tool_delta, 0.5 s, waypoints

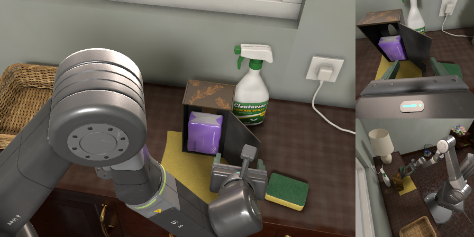R 136 741 501, 16 52 84, 98 0 -19, 84. Camera 1675, 0 76 65, 100 0 0

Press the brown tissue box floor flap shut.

R509480511500500500500
